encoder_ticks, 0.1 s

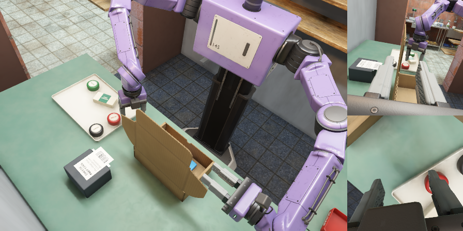R joints 112 37 53 101 -55 -75 16, 502 -167 114, 1 1 -100, 87 -49 0, 70. L joints 93 42 62 47 56 -113 109, 612 231 293, -7 -100 0, -100 7 0, 35. Torso joints 833. Base. Camera 943 289 886, -54 -33 -77, -62 78 10
3317,2472,2650,3201,1417,1192,2232,70,3102,2525,2750,2585,2690,766,3289,35,833,0,0,2048

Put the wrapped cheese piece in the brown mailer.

3305,2621,2643,3237,1367,1157,1950,70,3103,2525,2749,2586,2689,767,3288,35,833,0,0,2048
